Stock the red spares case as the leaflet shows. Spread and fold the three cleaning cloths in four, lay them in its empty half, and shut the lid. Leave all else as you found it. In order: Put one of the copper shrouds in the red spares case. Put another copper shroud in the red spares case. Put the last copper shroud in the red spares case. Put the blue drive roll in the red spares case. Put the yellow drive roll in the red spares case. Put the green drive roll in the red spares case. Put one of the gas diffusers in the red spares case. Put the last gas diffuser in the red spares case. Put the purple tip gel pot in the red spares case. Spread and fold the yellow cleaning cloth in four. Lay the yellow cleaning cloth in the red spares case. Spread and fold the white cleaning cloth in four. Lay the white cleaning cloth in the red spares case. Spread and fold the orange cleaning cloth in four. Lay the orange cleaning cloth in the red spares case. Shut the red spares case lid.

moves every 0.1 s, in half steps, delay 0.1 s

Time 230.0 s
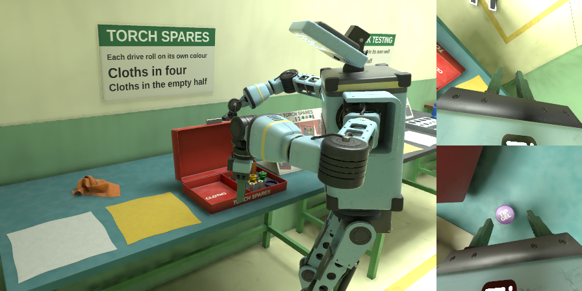C519 R522649669490594468404500529072e596562692 L524620484500600501481500402028e570565423

R507558488498500500500
R502548496
R500528500
R500516500
R500514500
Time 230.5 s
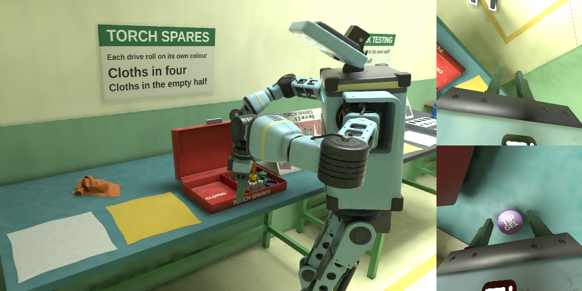C519 R524660666490594467404500529072e594568691 L524620485500600500481500402028e570565423

R500510500
hold
hold
hold
R500500500500500500492
hold
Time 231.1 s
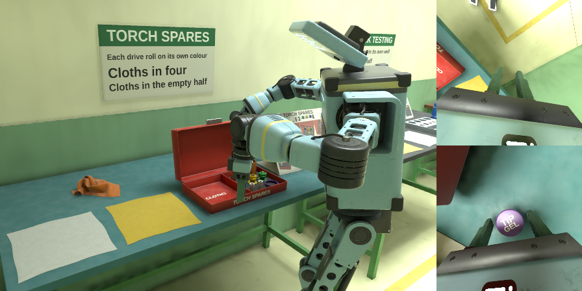C519 R524662667490594467404500529072e594569691 L524620484500600501481500402028e570565423

R500500500500500500492
R500500500500500500492
R500500500500500500492
R500500500500500500492
R500500500500500500492
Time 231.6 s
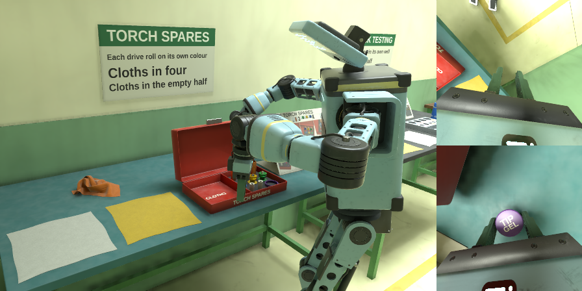C519 R524662667490594467404500529052e594569691 L524620484500600501481500402028e570565423

hold
hold
R500500500500500500492
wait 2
R496466506
R491432512e510462507
R487416521e510456505
R487420525
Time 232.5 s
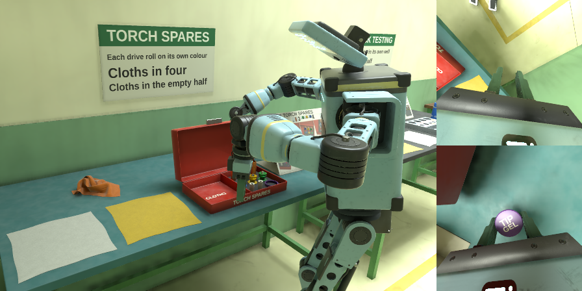C519 R523657667490594467404500529049e595565692 L524621485500600500481500402028e570565422

R485418527
R485420527
R485418527
R487418527
R493422516
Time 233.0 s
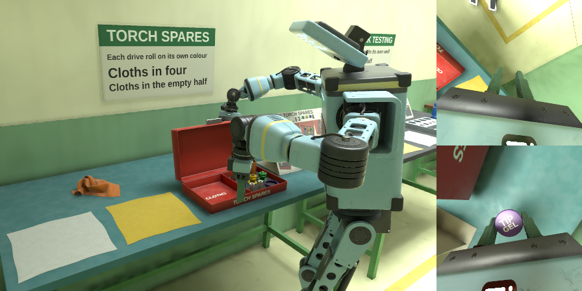C519 R519633675490594467404500529049e597557693 L524621485500600500481500402028e570565423

R500422504e508462500
R504422498e512462499
R504420498
R504422500
R504424500
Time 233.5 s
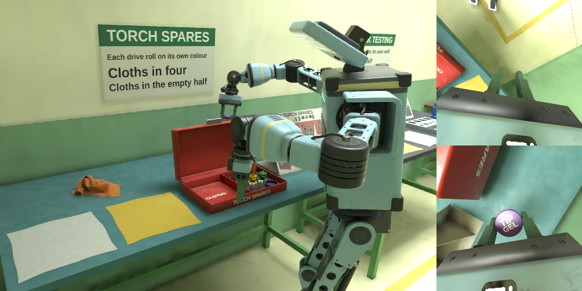C519 R518612677490594467404500529049e600548693 L524620484499600501481500402028e570565423

R504422500
R504420498
R504420498
R504428498e499466490
R502456498e500476492
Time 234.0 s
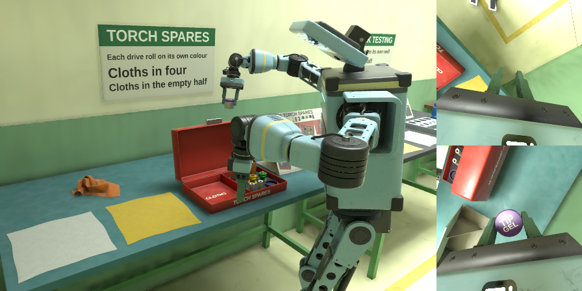C519 R519590677490594467404500529049e602541692 L524620484500600501481500402028e570565423

hold
R500498500
hold
hold
R500500500 B499503494
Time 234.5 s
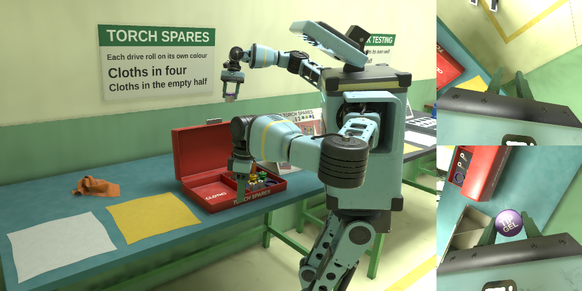C519 R520585677490594467404500529049e602538691 L524621485500600500481500402028e570565423

B498508484
B497513473
B496518462
B495524452
B495528444
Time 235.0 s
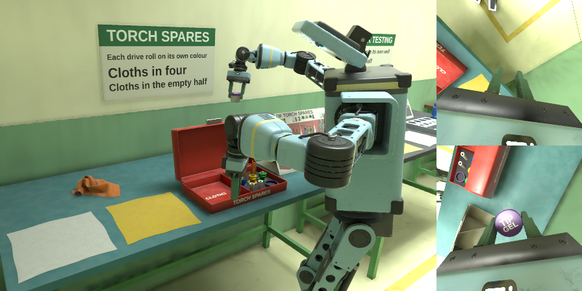C519 R529585679488594468407500536049e612538687 L518620487500600500474500403028e560565422

B495531437
B494534431
B494536427
B494537425
B494537425
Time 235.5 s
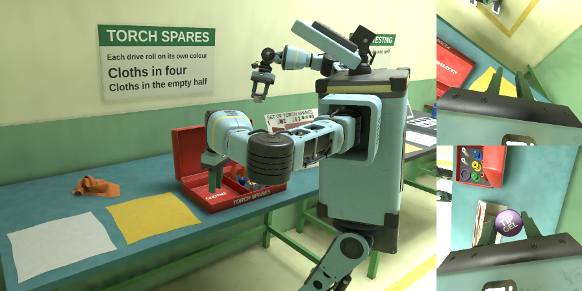C519 R559585681480594472418500558049e642538669 L503620497500600501451500413028e527565424

B493536426
B494534430
B494532434
B495529441
B495525449
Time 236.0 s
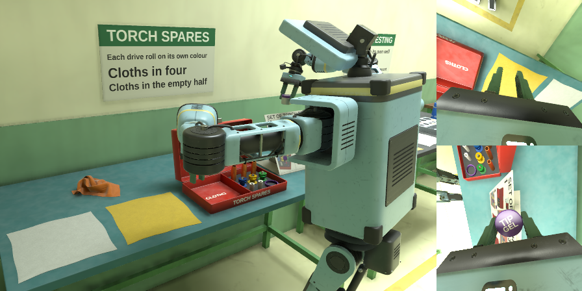C519 R592585674473594478437500577049e668538641 L489620513500600501430500429028e493565436

B496520458
B497515468
B498510479
B499505491
hold
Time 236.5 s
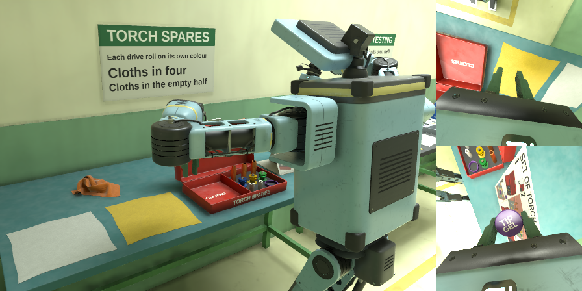C519 R609585668470594482449500586049e679538623 L483621523500600501420500440028e476565446

hold
hold
hold
hold
R479508470500490500500
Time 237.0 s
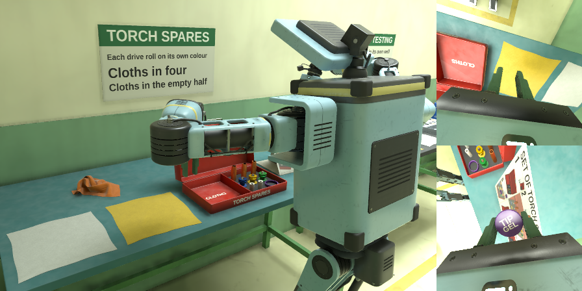C519 R609585668470594482449500586049e679538623 L483620523500600501420500440028e475565446

R460516441500482500500
R450520428500478500500
R450518428500476500500
R450518428500476500500e480492503
R452518429500478500500
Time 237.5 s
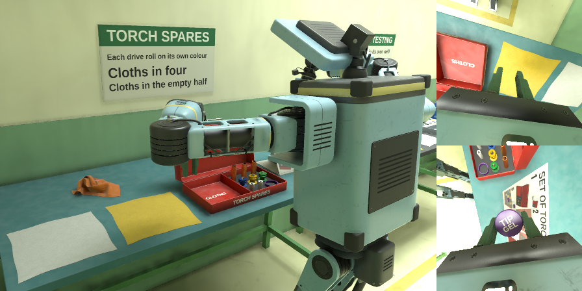C519 R599589654474594478436500577049e678538623 L483620523500600501420500440028e475565446

R453518431500478500500
R452520429500478500500
R452520429500478500500
R452520429500478500500e462494504
R453518431500478500500e458492503
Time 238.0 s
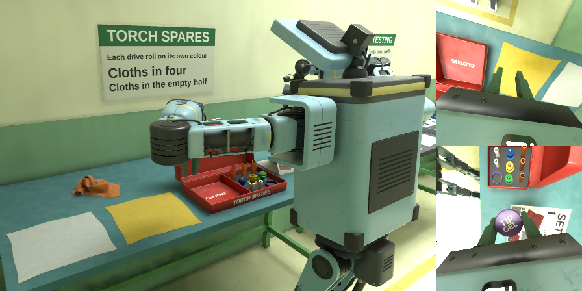C519 R586594635479594474421500562049e670537625 L483620523500600501420500440028e475565446

R455520432500476500500e455496503
R463532435499476501500e459506504
R472546441499478501500
R477552443500478500500
R479552445500476500500
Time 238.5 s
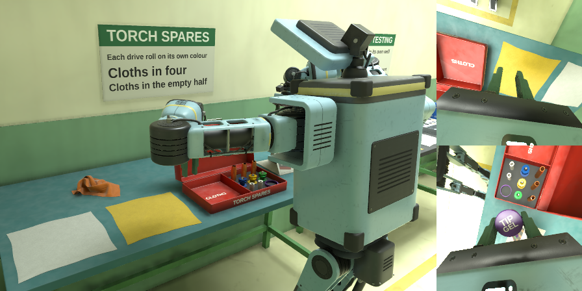C519 R575602617485594469410500544049e659538626 L483620523500600501420500440028e475565446

R479550445500476500500
R477550443500478500500
R477552443500478500500
R480554446500480500500e450518499
R484564459500486500500e459522499
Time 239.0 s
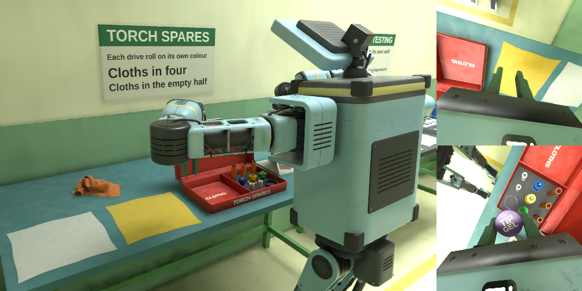C519 R569616601492594467403500523049e647543627 L483620523500600501420500440028e475565446

R490574473e467532502
R493580479e473538501
R496578482e476538501
R494546489
hold
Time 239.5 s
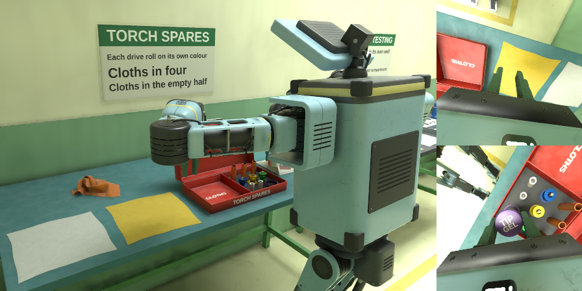C519 R566636593494594466401500517049e638552627 L483620523500600501420500440028e475565446

R500498500
hold
hold
R500500500
R499516499
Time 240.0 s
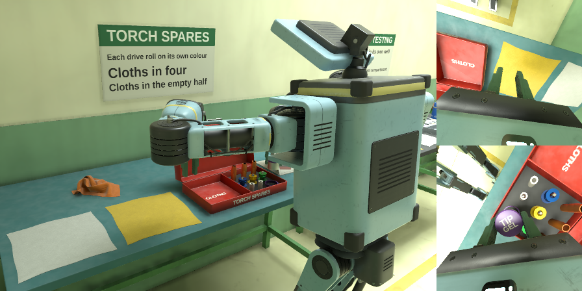C519 R566638593494594466401500517049e637553627 L483620523500600501420500440028e475565446

R500542497
R499564496
R499568496500502500500
R500552497
R499524499
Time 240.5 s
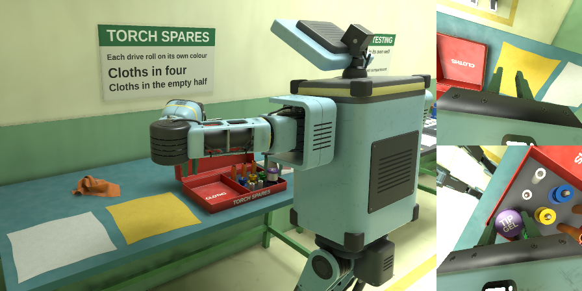C519 R566651592494594466402500518049e635560627 L483621523500600501420500440028e475565446

hold
hold
hold
R501502499
hold
R501504501
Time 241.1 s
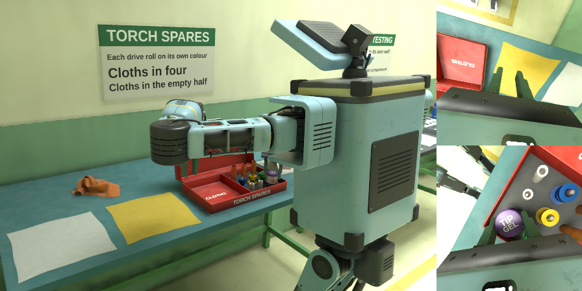C519 R566653591494594466402500518049e634562626 L483620523500600501420500440028e475565446

R501504501
R500504500
R500504500
R500504500
R500504500
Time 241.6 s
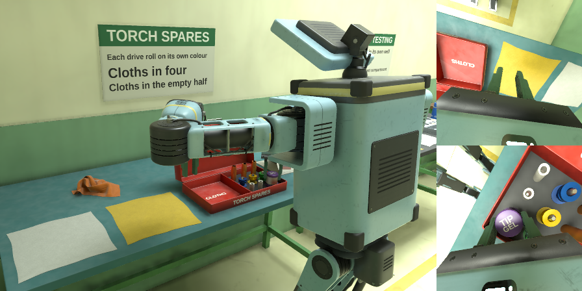C519 R566654592494594466402500518049e634563626 L483620523500600501420500440028e475565446

R500504500
R500504500
R500504500
R500504500
R500504500
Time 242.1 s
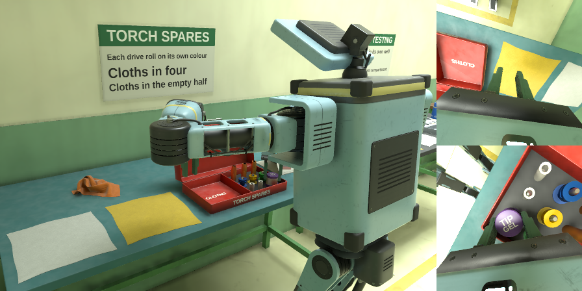C519 R566655591494594466402500518049e634564626 L483620523500600501420500440028e475565446

R500504500
R500504500
R500504500
R501504501
R501504501
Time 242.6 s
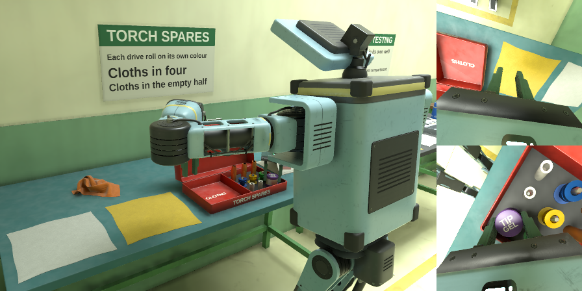C519 R566657591494594466402500518049e633564626 L483620523500600501420500440028e475565446

R500504500
R500504500
R500504500500498500500
R500504500
R500506500
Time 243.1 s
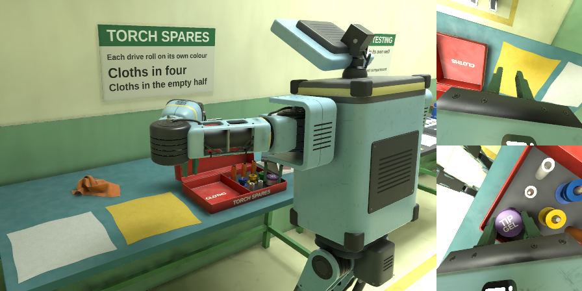C519 R566657592494594466401500517049e633565626 L483620523500600501420500440028e475565446

hold
R500500500
hold
hold
hold
hold
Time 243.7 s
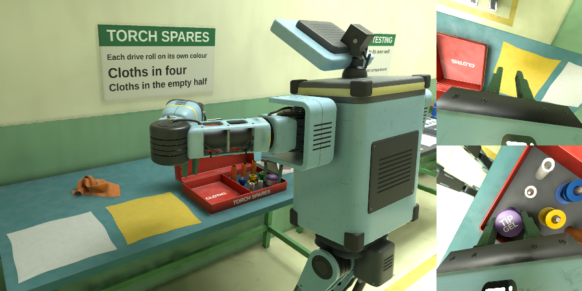C519 R566657592494594466401500517049e633565626 L483620523500600501420500440028e475565446

R500500500500500500510
R500500500500500500508
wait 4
R500498500
R500478500
R500454500
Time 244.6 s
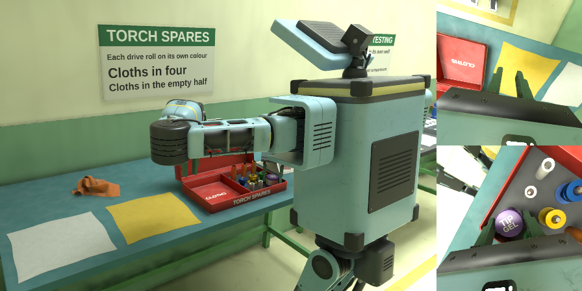C519 R566657592494594466401500517057e633565626 L483620523500600501420500440028e475565446

R500442500
R501444499500498500500
R497446500506488500500
R496448501514478500500
R493448501517472500500e480450489
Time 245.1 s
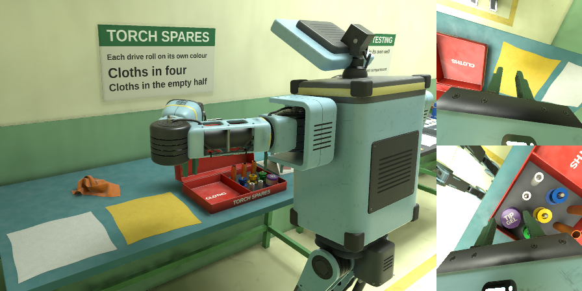C519 R566644592495595468401500514057e636557627 L483620523500600501420500440028e475565446

R494450503517472500500
R494450503517472500500
R494450503518472501500
R496450501518472501500
R494450503517472500500
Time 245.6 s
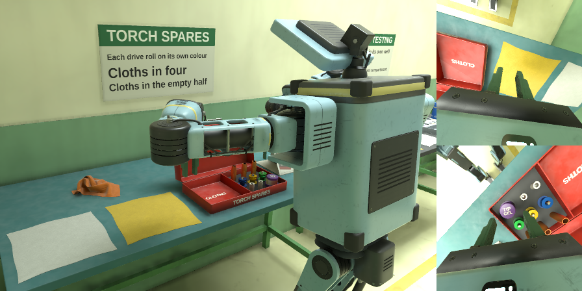C519 R565630593501599483401499487057e632545624 L483620523500600501420500440028e475565446

R494468503511482500500
R497490500
hold
hold
L503496511500486500514
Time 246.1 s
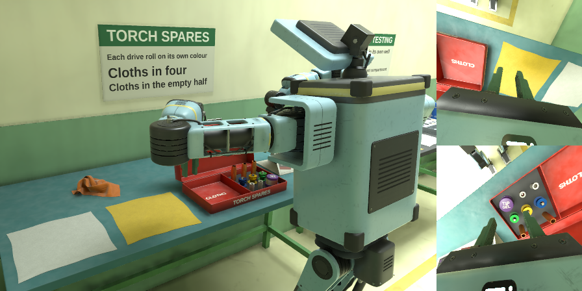C519 R564623593502600492403500474057e630540622 L483621523500600501420500440028e475565446

L506492523500474500500
R500500500 L507492530500468500500
L506492531500468500500
L506492528500468500500
L504492527501468499500
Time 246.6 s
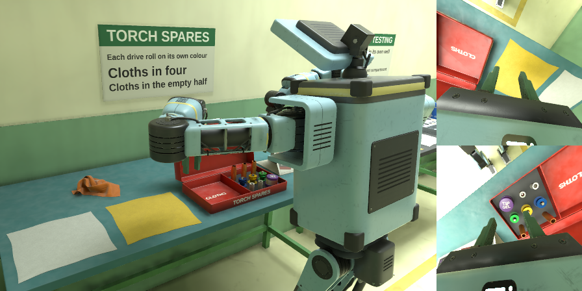C519 R564623593502600492403500474057e630540622 L484619528500600500435500424042e473565452

L506492528503468500500
L506492528501468501500
L506492528500468500500
L506492528500468500500
L506494528500468500500
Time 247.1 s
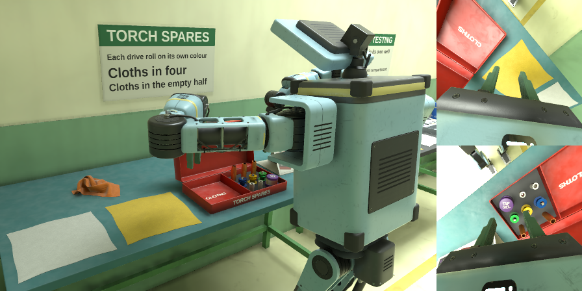C519 R564623593502600492403500474057e630540622 L485617536500600500461500408042e471565460

L506494528500468500500
L506492528500468500500e497492528
L506490528500468500500
L507492527501470499500
L507494527501470499500
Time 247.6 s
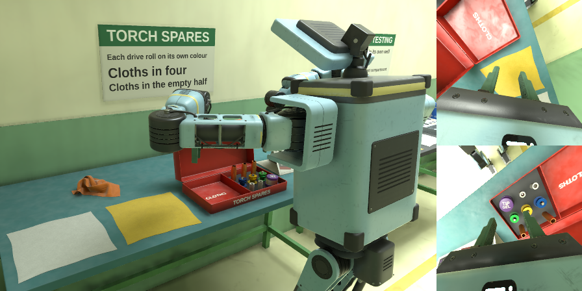C519 R564623593502600492403500474057e630539621 L487614543500600500490500400042e471564468

L506492528500468500500
L506492528500468500500
L506492528500468500500
L506492528501468501500
L506492528501468501500
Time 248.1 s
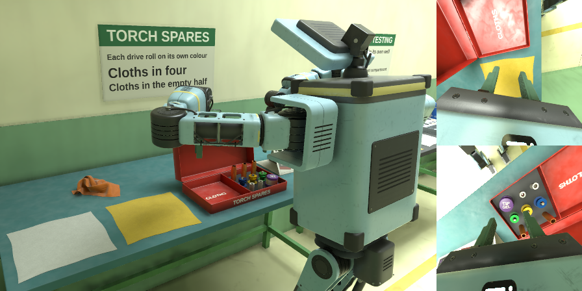C519 R564623593502600492403500474057e630540621 L488613550500600500517500401042e470564477

L507492527500468500500
L507492527500468500500
L506494525501472499500
L503496517501482499500
L500498506500494500500
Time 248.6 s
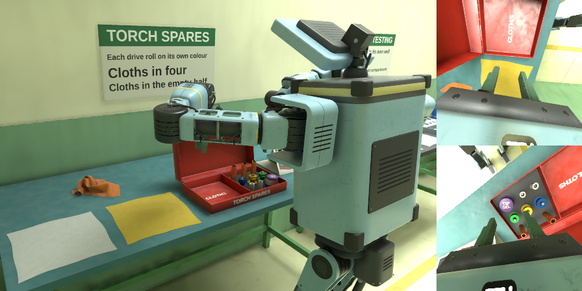C519 R564623593502600492403500474057e630540621 L490610558500600500546500411042e471564484

L500500500
hold
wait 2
B500501500
B500503501
B501507501
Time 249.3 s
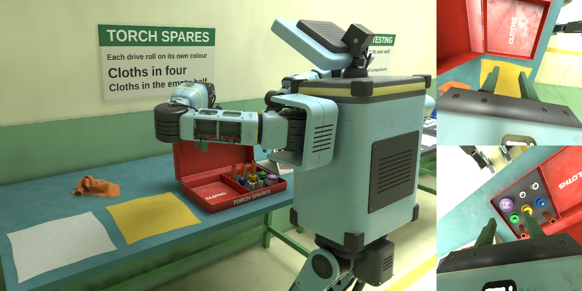C519 R564623593502600492403500474057e630540621 L490610559500600500550500413042e471564485

B501512502
B501516502
B501519503
B502522503
B502525504
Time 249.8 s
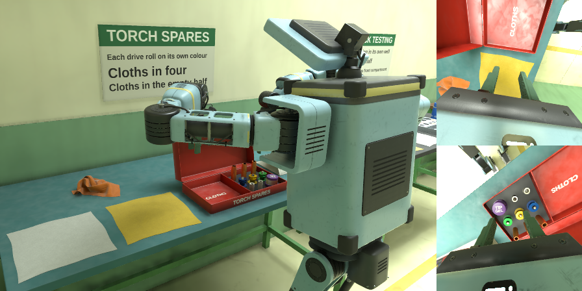C519 R556623589502600492404500473057e623540618 L483610554500600500551500414042e465564481

B503528505
B503531505
B503533505
B502535506
B502536506
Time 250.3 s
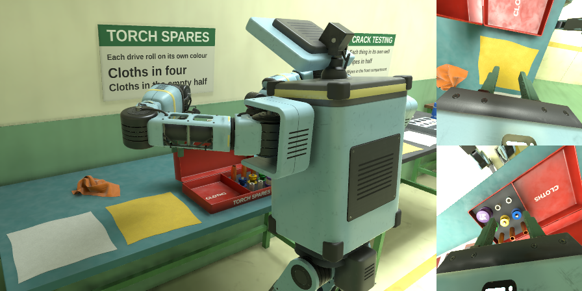C519 R540623580502600492404500472057e608540611 L468610544500600500552500415042e452564470

B503538506
B503538506
B503539506
B503539506
B503538506
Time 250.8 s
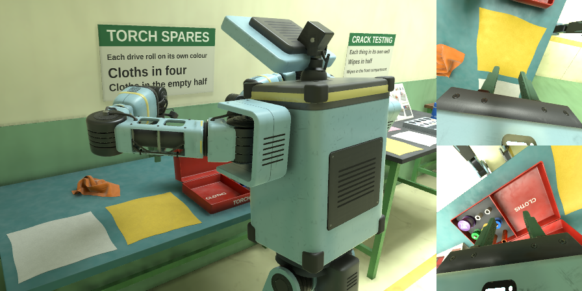C519 R521623567502600492405500469057e588540600 L449610530500600500554500416042e436564456

B503537506
B503536506
B503534505
B503532505
B503530505
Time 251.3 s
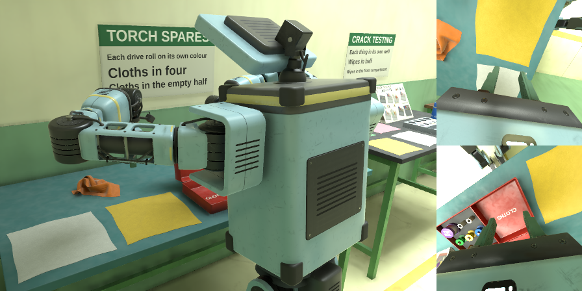C519 R503623555503600492405500467057e569540589 L432610516500600500556500417042e420564442

B502527505
B502524504
B502521503
B501518503
B501514502
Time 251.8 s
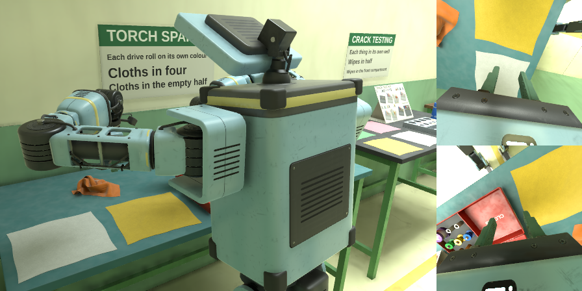C519 R490623547503600492406500466057e555540582 L420610507500600500557500418042e408564432

B501510501
B501506501
hold
hold
hold
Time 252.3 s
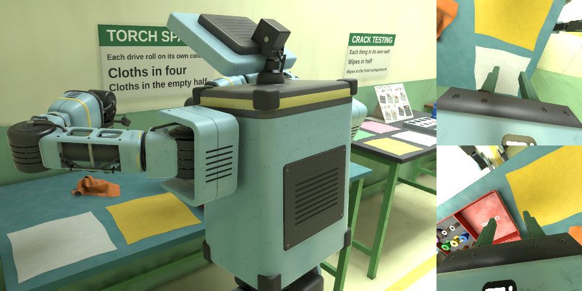C519 R487623545503600492406500466057e550540579 L417610504500600500558500418042e404564429

hold
hold
E501498
E505484
E512464
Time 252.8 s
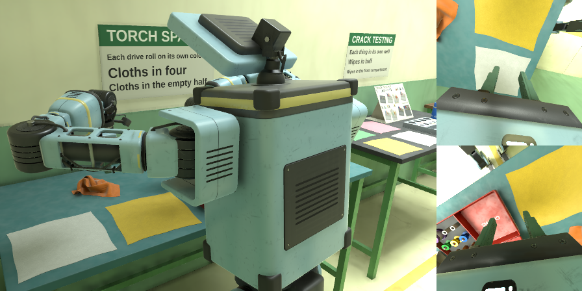C519 R487623545503600492406500466057e551540579 L417610504500600500558500418042e405564429

E517450
E515456
hold
hold
hold
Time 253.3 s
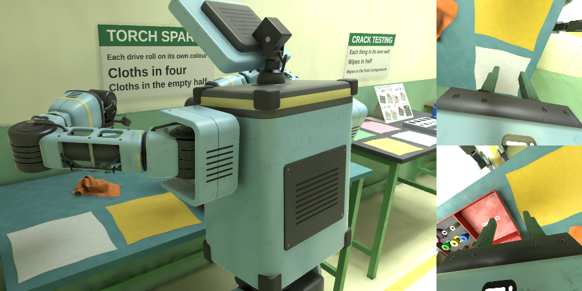C519 R487623545503600492406500466057e551540579 L417610504500600500558500418042e405564429

hold
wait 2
R500500500500502500492 L500500500500498500500
R495502504500506500500 L499504506500486500500
R491506504503512500500 L498508511500472500500
R489508505503516500492 L498510514500464500500
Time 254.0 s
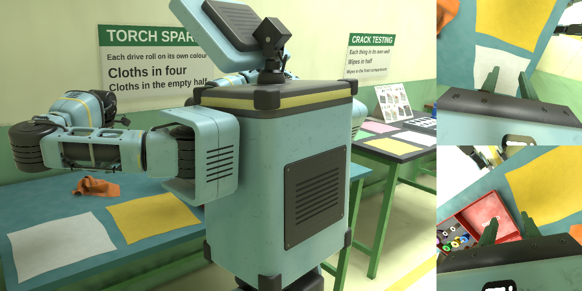C519 R486623545503600492405500469049e550540579 L417611505500600500563500423042e405564429

R487506507503516500500 L498508514500464500500
R489506505502516499500 L496508515500464500500
R489506505502516499500 L497508512500464500500
R487506507503516500500 L497508512501464502500
R489506505503516500500 L498508514501464502500
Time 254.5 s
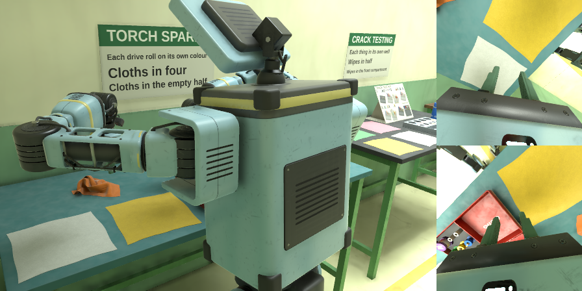C519 R484625547502600494402501482041e548540578 L416613508500600500584499445042e405565433

R489506505503514500500 L498508514500466500500
R489506505503514500500 L497510512500466500500
R489506505503516500500 L497510512502464499500
R489506505502516499500 L498508514502464499500
R489506505502516499500 L496508515500464500500
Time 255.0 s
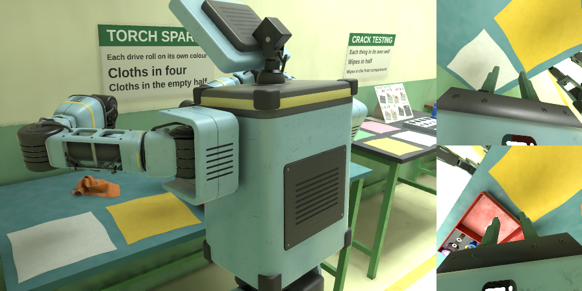C519 R480627548501600496400501498041e545541577 L415615512500600500598500480042e405567436

R489506505503516500500 L496508515500466500500
R489508505503516500500 L498508514500466500500e501496512
R490506507503516500500 L497508512501464502500
R490506507503516500500 L497508512501464502500
R489506505503514500500 L498508514500466500500
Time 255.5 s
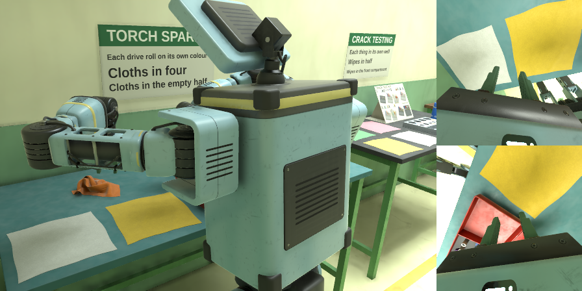C519 R477628550501600499401501513041e543541575 L414618516500600500599500513042e406567439

R488506504502514499500e485496489 L498508514500466500500
R487506507502516499500e486496488 L497510512500464500500
R487506507503516500500e490500493 L497510512500464500500
R489506505503516500500 L498508514500464500500
R491508504503516500500 L501516514499466498500
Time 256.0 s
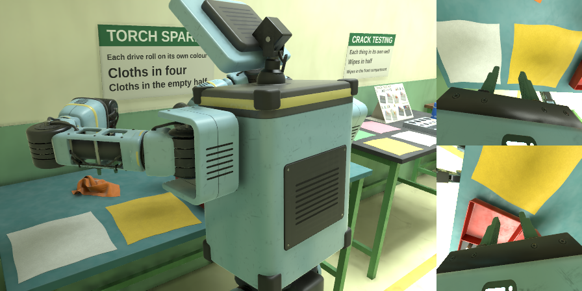C519 R474630551501600501403501526041e540541573 L413620519500600500591500542042e407568443

R490504507503516500500 L498516514500466497500
R490506507503516500500 L498522514500466497500
R489508505502516499500 L498522514500464497500
R489506505502516499500 L499520516500464497500
R489506505503516500500 L499520516499466496500
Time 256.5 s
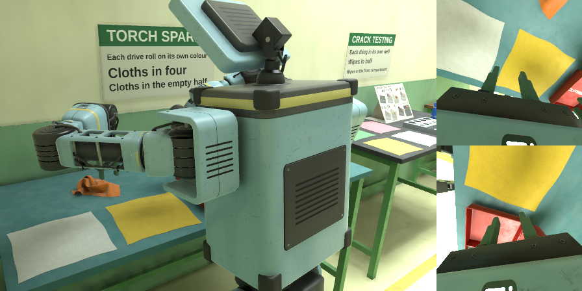C519 R472632553502600503409501540041e537542572 L413625523502600500572498569042e407571447

R487508507503514500500 L501522514498466497500
R487510509502514499500 L499522516499466498500
R487512512503514498500 L499522516500466497500
R485514513503514498500 L499520516500466497500
R485516513502514499500 L498520514500466497500
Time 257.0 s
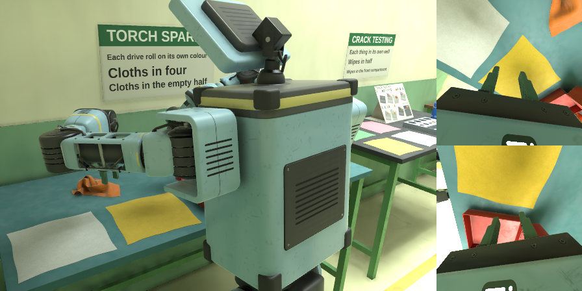C519 R468634556504600505416500554041e533544570 L413631528506600500543497590042e409574451

R486516515502514499500 L498520514500466497500
R486516515502514499500 L501522514499464496500
R485516513502514499500 L499522516498464497500
R483516515503514498500 L499522516498466497500
R483516515503514498500 L499520516500466497500
